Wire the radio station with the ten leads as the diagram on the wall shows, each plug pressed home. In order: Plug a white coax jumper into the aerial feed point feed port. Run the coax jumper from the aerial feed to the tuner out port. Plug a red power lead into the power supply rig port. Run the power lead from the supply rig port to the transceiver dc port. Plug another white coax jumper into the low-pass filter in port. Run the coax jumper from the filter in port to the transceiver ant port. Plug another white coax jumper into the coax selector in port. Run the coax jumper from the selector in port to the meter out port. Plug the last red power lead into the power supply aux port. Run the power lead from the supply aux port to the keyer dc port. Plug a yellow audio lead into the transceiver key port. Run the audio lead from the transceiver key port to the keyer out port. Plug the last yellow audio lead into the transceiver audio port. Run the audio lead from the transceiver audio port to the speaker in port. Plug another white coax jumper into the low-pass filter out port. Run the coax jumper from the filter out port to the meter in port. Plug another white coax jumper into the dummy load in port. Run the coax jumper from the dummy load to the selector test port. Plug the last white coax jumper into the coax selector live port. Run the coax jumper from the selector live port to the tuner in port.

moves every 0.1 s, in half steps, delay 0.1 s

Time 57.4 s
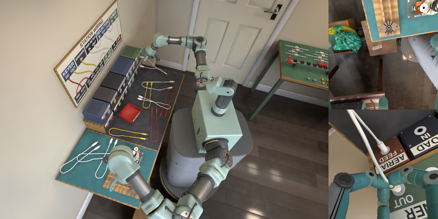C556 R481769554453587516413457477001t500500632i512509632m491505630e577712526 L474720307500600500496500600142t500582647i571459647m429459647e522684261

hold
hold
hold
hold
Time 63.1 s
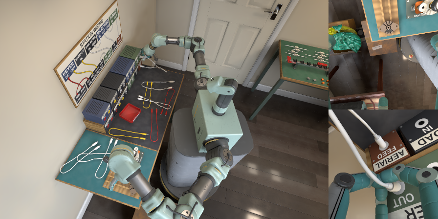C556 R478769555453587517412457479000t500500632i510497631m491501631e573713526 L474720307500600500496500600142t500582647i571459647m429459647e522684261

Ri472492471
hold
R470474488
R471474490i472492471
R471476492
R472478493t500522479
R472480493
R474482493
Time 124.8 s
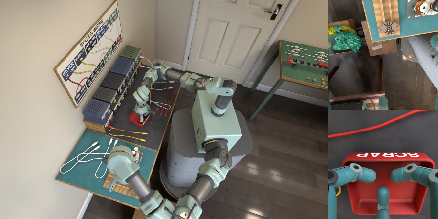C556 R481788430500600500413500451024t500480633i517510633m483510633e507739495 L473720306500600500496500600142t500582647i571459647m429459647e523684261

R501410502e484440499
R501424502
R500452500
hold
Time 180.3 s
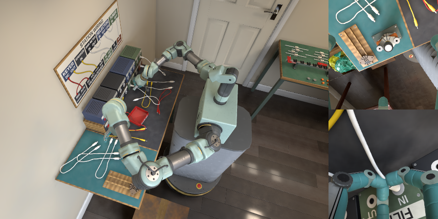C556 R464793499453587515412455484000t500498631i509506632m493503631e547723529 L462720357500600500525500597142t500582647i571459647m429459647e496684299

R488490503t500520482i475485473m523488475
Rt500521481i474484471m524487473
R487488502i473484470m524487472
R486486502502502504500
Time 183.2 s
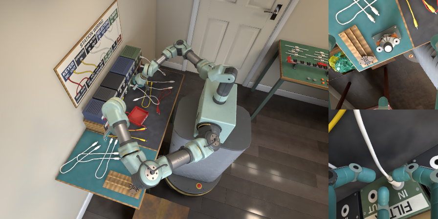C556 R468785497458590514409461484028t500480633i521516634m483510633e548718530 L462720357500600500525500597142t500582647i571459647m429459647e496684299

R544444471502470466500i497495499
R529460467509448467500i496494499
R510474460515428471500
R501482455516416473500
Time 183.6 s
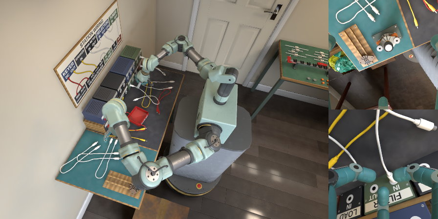C556 R474778491473596509411479460024t500480633i518511633m483510633e545711528 L462720357500600500525500597142t500582647i571459647m429459647e496684299

R497486455515408475500
R494486454514406478500
R495488456512404479500
R494488454510404480500
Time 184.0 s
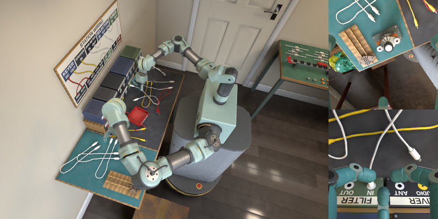C556 R473776483484598505443495418024t500480633i517510633m483510633e538710523 L462720357500600500525500597142t500582647i571459647m429459647e496684299

R495488456508402479500
R494488454504402480500
R494488454502404481500
R496488458499408485500
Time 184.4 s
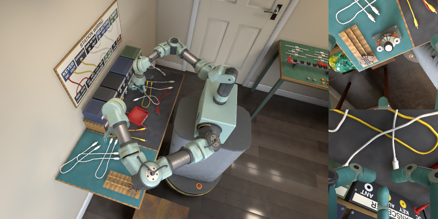C556 R472775476494600502497502400024t500480633i517510633m483510633e531711518 L462720357500600500525500597142t500582647i571459647m429459647e496684299

R497490466498424487500
R499492474498444492500
R502496486500468496500
R501496493499486498500
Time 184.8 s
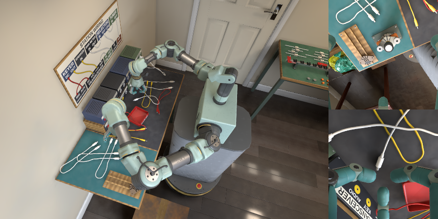C556 R471774471499600500532500405024t500480633i517510633m483510633e527712514 L462720357500600500525500597142t500582647i571459647m429459647e496684299

hold
hold
hold
R503510501
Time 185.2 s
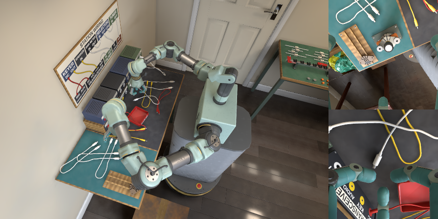C556 R471773470500600500536500407024t500480633i517510633m483510633e527712513 L462720357500600500525500597142t500582647i571459647m429459647e496684299

R503524501502496499500
R504550503502492499500
R504570503500490500500
R502582504500488500500
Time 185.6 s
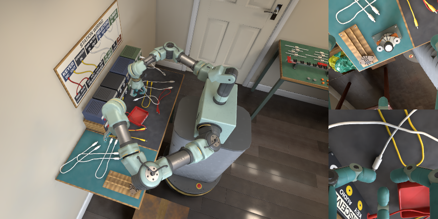C556 R471783470500600500540500408024t500480633i517510633m483510633e527717513 L462720357500600500525500597142t500582647i571459647m429459647e496684299

R502580504500490500500
R503568501501492502500
R503552501
R502538499
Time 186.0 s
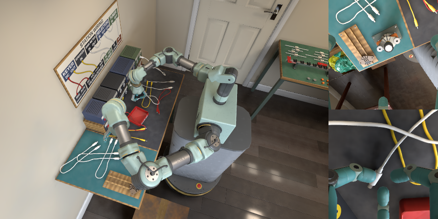C556 R471793471500600500544500410024t500480633i517510633m483510633e527726513 L462720357500600500525500597142t500582647i571459647m429459647e496684299

R503528501
R503522501500498500500
R503514501
hold
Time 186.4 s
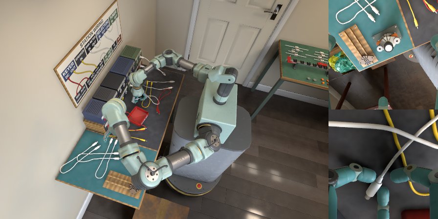C556 R471798471500600501544500410024t500480633i517510633m483510633e527729512 L462720357500600500525500597142t500582647i571459647m429459647e496684299

hold
R502500499t500504500i496498500m504498500
hold
Rt500504500i496497500m504498500
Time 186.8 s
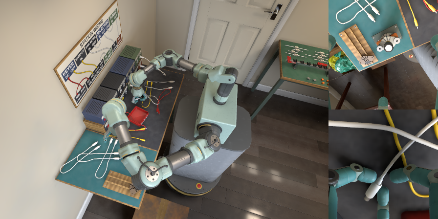C556 R471798471500600501545500411017t500483633i514508632m486508632e527730512 L462720357500600500525500597142t500582647i571459647m429459647e496684299

Rt500499500i496497500m502499500
Ri496498500m499500500
Ri496498500m499500500
Ri496498500
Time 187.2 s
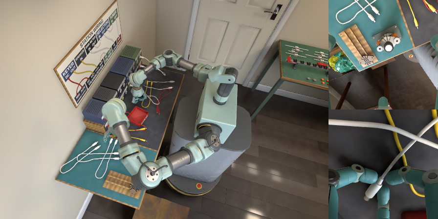C556 R471798471500600500545500411014t500482632i510505632m486508632e527730512 L462720357500600500525500597142t500582647i571459647m429459647e496684299

Ri496498500
Ri496498500
Ri496498500
Ri496498500
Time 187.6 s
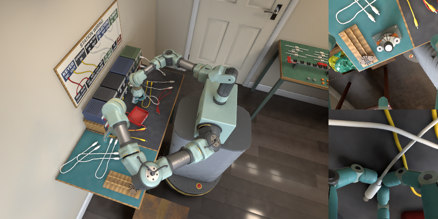C556 R471798471500600501545500411011t500482632i506503632m486508632e527730512 L462720357500600500525500597142t500582647i571459647m429459647e496684299

Ri496498500
Ri496498500
Rt500501500i500499500m501500500
Rt500505498i496497496m506497497
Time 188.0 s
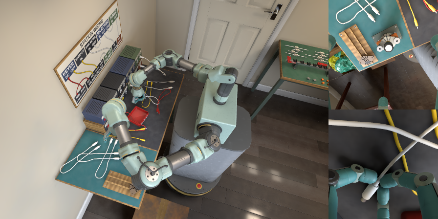C556 R471798471500600501545500411008t500482632i502502632m486508632e527730512 L462720357500600500525500597142t500582647i571459647m429459647e496684299

Rt500509495i492495491m511494493
R503498501t500509495i490494491m511494493
R503492501t500505498i494496496m505497498
R503484501t500506498i493495495m505497497
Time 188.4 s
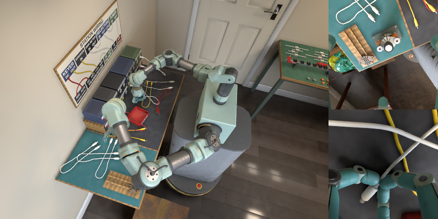C556 R471798471500600501545500410003t500485631i501502631m490506630e527730512 L462720357500600500525500597142t500582647i571459647m429459647e496684299

R503472501i492495494m506496496
R502464499t500507496i492494493
R502456499i491494493
R502452499
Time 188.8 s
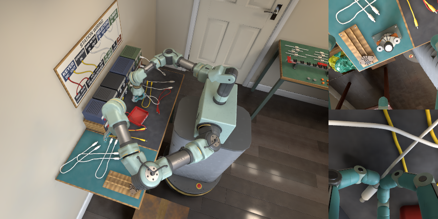C556 R471792471500600501545501410002t500485632i501502631m490505630e527726513 L462720357500600500525500597142t500582647i571459647m429459647e496684299

R503464501
hold
hold
hold
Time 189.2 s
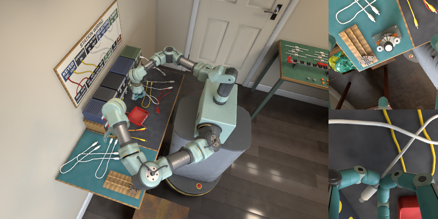C556 R471789471500600501544500410002t500485632i501502632m490505631e527724513 L462720357500600500525500597142t500582647i571459647m429459647e496684299

R503484501498500501500t500508495i490493491m509495494
R504470500498502501500t500511493i486491487m512493490
R506448499499506503500t500512493m513493490
R508438498500512504500i485491486
R510446498502530513500m513493490
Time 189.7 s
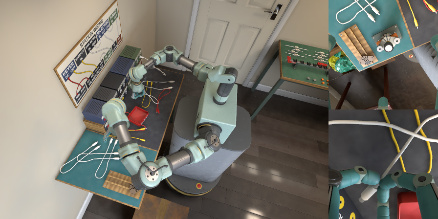C556 R472784471499600500543500410001t500486632i501502631m491505630e528719514 L462720357500600500525500597142t500582647i571459647m429459647e496684299

R514466498502548519500
R518490496503566525500
R517506499500574529500
R506522499498568528500
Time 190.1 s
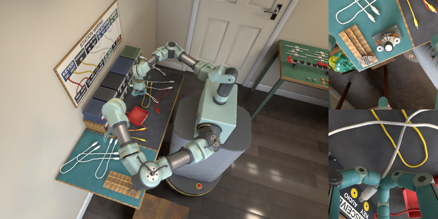C556 R474779470486599504509505401001t500487632i501502631m491505631e531715518 L462720357500600500525500597142t500582647i571459647m429459647e496684299

R493536503496556524500
R476554509496536515500
R462564513t500511493
R452564516499506503500
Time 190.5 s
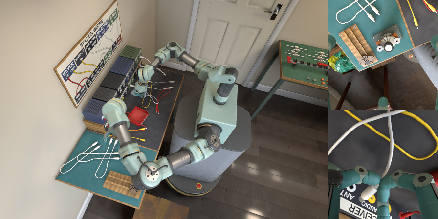C556 R471786471477597507484503401001t500487632i501502631m491505631e532720518 L462720357500600500525500597142t500582647i571459647m429459647e496684299

R452554516
R462534513t500513492i483489484m515491488
R476518509t500512492i484489485m514492488
Ri485490486m513492489
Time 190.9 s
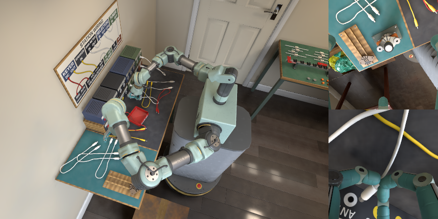C556 R463795474477597507482503402001t500487632i501502632m491505631e529726515 L462720357500600500525500597142t500582647i571459647m429459647e496684299

R496500502
hold
Rt500512493
hold
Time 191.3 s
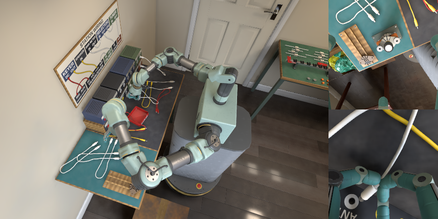C556 R462795474477597507482503402001t500487632i501502632m491505631e529726515 L462720357500600500525500597142t500582647i571459647m429459647e496684299

hold
R503496501m514492489
R502496504
R501494506t500512492
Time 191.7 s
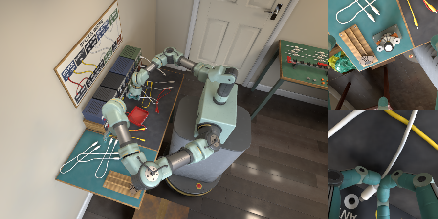C556 R462795475477597507482503402001t500487632i501502632m491505631e529726515 L462720357500600500525500597142t500582647i571459647m429459647e496684299

R500492509503502501500i484490485
R499490512
R499490512
R499492512500500500500
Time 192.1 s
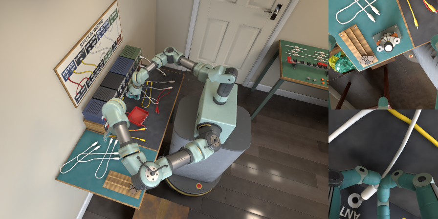C556 R461795476477597508482504402001t500487632i501502632m491505631e529726515 L462720357500600500525500597142t500582647i571459647m429459647e496684299

R498494510
R495496509
R494498505
R492502502
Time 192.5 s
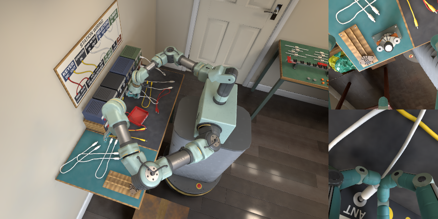C556 R461794478477597508482504402001t500487632i501502632m491505631e530726515 L462720357500600500525500597142t500582647i571459647m429459647e496684299

R491502500
R491504500
R491502500
R493500499
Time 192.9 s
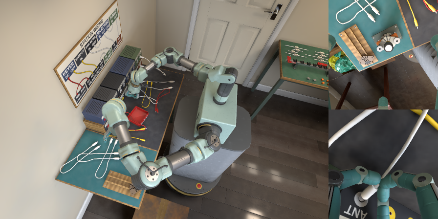C556 R459795478477597508482504402001t500487632i501502632m491505631e529726514 L462720357500600500525500597142t500582647i571459647m429459647e496684299

R496494500
R496490502t500513491i483489484m515492487
R498486505t500514490i481488481m517490485
R498484505501500502500t500515489i480487479m518489483
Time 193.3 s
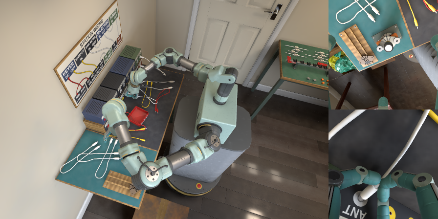C556 R458795477477597508482504402000t500488632i501502632m491505631e528726514 L462720357500600500525500597142t500582647i571459647m429459647e496684299

R498482505501502506500t500516488i479487477m519489482
R498484505503504516500
R498488505507506525500i478487478
R498492505508506532500
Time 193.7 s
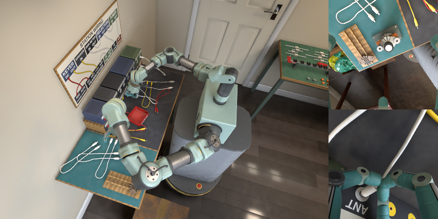C556 R458793478472596509480504402000t500489631i501500631m492504631e530726516 L462720357500600500525500597142t500582647i571459647m429459647e496684299

R498496505510506535500
R494496505506506532500t500515489m519490482
R492496506505504524500
R489494505t500513490i482490482m516491485
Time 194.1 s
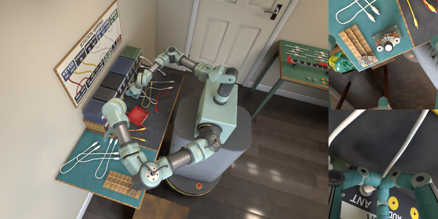C556 R457793478455588515476504403000t500489632i500500631m492504631e533729518 L462720357500600500525500597142t500582647i571459647m429459647e496684299

R487494506t500511493i485491486m513493489
R487494506t500508495i488493490m510495492
R500498500500500500500t500506497i491495493m507496495
Rt500503498i494497496m503498497
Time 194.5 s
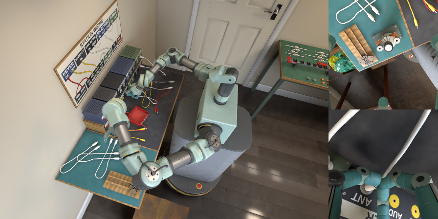C556 R457793478453587515476504403000t500489632i500500632m493504632e533729518 L462720357500600500525500597142t500582647i571459647m429459647e496684299

Rt500503499i495497497m502499498
R501498502
hold
Rt500504498i494496496m505497497
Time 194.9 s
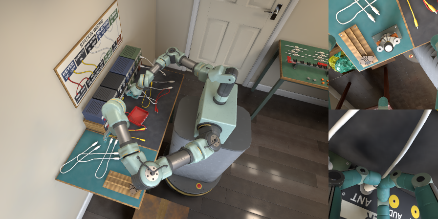C556 R457793478453587515476504403000t500488633i500501632m491505632e533729518 L462720357500600500525500597142t500582647i571459647m429459647e496684299

Rt500505497i493496495m506497496
Ri493495494m507496496
R499496503t500506496i492495493m508496495
R497496504501500502500i491495492m508495494
R498494505t500507496m509495494
R494494507t500508495i490494491m510495493
R492494506501500502500t500506496i492495493m508496495
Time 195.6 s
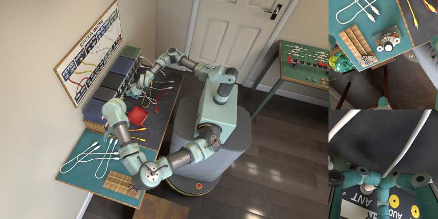C556 R457793478453587515476504403000t500489632i500501632m492505632e534729519 L462720357500600500525500597142t500582647i571459647m429459647e496684299

R488494508t500503498i495497497m503498498
R484494508
R482494509
R478494510t500504498i494496496m504497497
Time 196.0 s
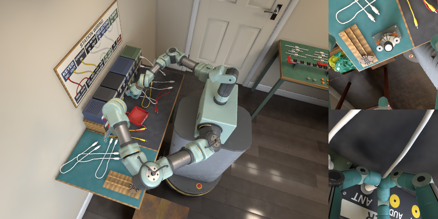C556 R456792478453587515476504403000t500488633i501501633m492505632e533729518 L462720357500600500525500597142t500582647i571459647m429459647e496684299

R480496509t500505497i493495495m505497496
R478496510
R476496511t500506496i490495493m506496495
R473496513
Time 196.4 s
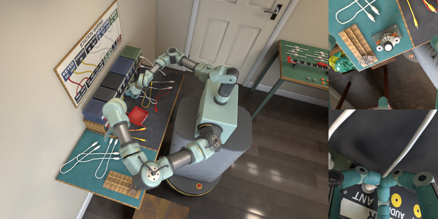C556 R456792478453587515476504403001t500487632i503501632m492505631e533729518 L463720357500600500525500597142t500582647i571459647m429459647e496684299

R471496514t500508496i488494493m507495495
R469496515t500509495i487493492
R500500500500500500500m508495494
Rt500510495i485492491m508494494
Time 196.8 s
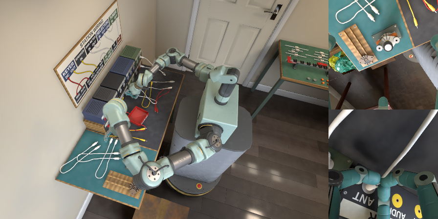C556 R455792479453587515476504403001t500487632i504501632m493505631e533730517 L463720357500600500525500597142t500582647i571459647m429459647e496684300

hold
Rt500511493i485492489m510494492
hold
Rt500512493i483492488m511494491
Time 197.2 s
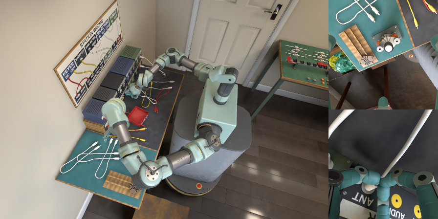C556 R456793478454587515476504403001t500487632i503500632m493504631e533729518 L462720357500600500525500597142t500582647i571459647m429459647e496684299

Ri485493488m510494491
R500498500t500506496i494498494m504498496
R504498498t500497499i507506499m495503500
Rt500493500i514510501m490506502
R507496497t500493501i516509501
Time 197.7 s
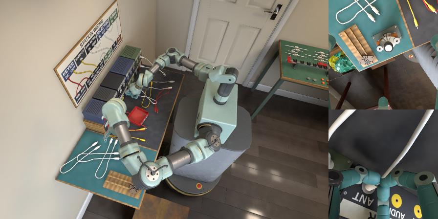C556 R455793478453587515476504403009t500484632i507505631m489507631e533729518 L462721357500600500525500597142t500582647i571459647m429459647e496684299

R512488497t500495501
R518478496501500497500t500499500i504502500
R527464492498500492500
R539452488497500484500
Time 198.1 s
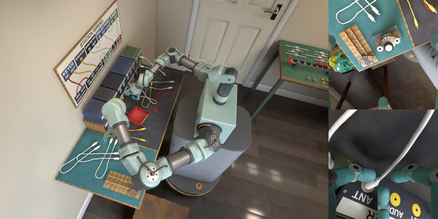C556 R457791478454588515476504403025t500479633i518510632m483510633e533727519 L462720357500600500525500597142t500582647i571459647m429459647e496684299

R553438482494496474500i499500501
R564438476496484469500
R569448472503464468500
R567462468510440469500
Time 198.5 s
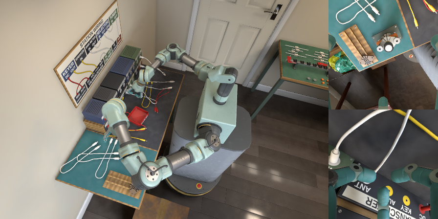C556 R466782474467594511482505402024t500480632i517510633m483510633e534718520 L462720357500600500525500597142t500582647i571459647m429459647e496684299

R563476466516422473500
R563484464518410476500
R562488462517406479500
R563488464515404480500
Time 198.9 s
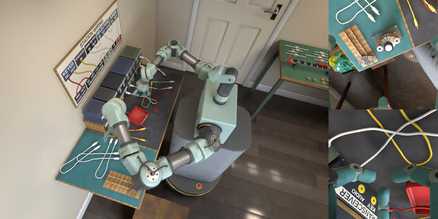C556 R479778468479597506535514407024t500480632i517510633m483510633e534715520 L462720357500600500525500597142t500582647i571459647m429459647e496684299

R563488464515402480500
R563488464513402481500
R562490462509402482500
R562490462508402483500
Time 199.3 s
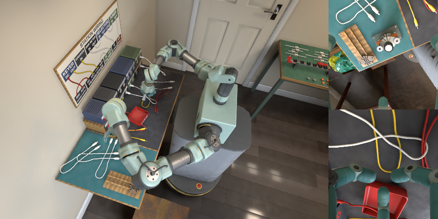C556 R488776462486599505577514437024t500480632i517510633m483510633e533714519 L462720357500600500525500597142t500582647i571459647m429459647e496684299

R562490462505400482500
R563488464504400485500
R561488465501402484500
R557488466500410487500e489518490
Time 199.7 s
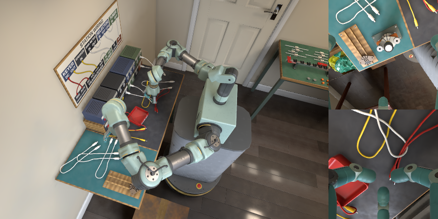C556 R500774455495600501600505499024t500480632i517510633m483510633e532715518 L462720357500600500525500597142t500582647i571459647m429459647e496684299

R545492474499426489500
R534494482498448492500
hold
R509496496
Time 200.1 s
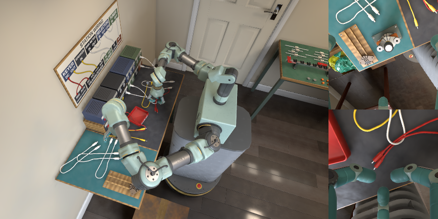C556 R506774451500600500595500532024t500480632i517510633m483510633e530717517 L462720357500600500525500597142t500582647i571459647m429459647e496684299

R504498498500498500500
hold
hold
R502516490500490500500
